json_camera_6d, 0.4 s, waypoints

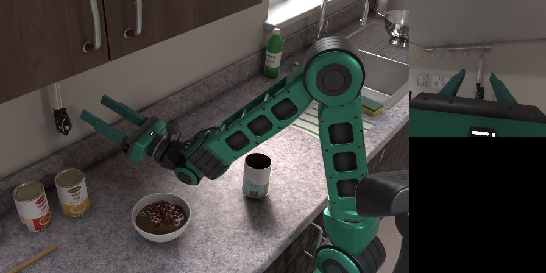R -263 -68 1049, -85 -52 8, 37 -48 80, 75. Camera 853, 2 -82 -57
{"arm": {"position": [-0.263, -0.068, 1.049], "rotation": [0.371, -0.711, -0.597, 0.369, -0.478, 0.798], "gripper": 0.075}}

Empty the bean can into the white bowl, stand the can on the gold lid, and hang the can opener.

{"done": true}
